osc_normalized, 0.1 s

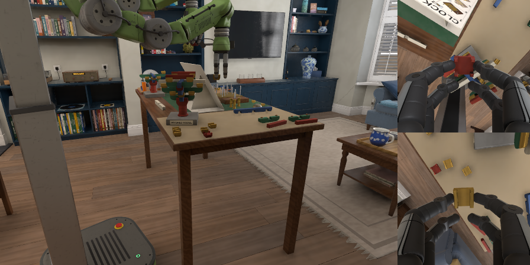R 553 -229 1061, 1 0 -100, 70 71 0, 26, tips 18 -20 146, 18 21 147, -18 14 145, -18 -15 144. L 600 36 1201, 0 0 -100, 20 -98 0, 26, tips 18 21 147, 18 -21 147, -18 -15 145, -18 15 145. Base. Camera -142 -981 1158, 57 75 -33, 79 -61 -1

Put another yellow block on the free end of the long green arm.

[0.033, 0.041, 0.134, 0.003, 0.003, -0.093, 0.83, 0.000, 0.000, 0.000, 0.000, 0.000, 0.000, 0.000, 0.000, 0.000, 0.000, 0.000, 0.000, 0.000, 0.000, 0.000, 0.000, 0.000, 0.000, 0.82, 0.000, 0.009, -0.002, 0.000, -0.008, 0.003, 0.000, -0.012, 0.003, 0.000, 0.006, 0.004, 0.000, 0.000, 0.000]
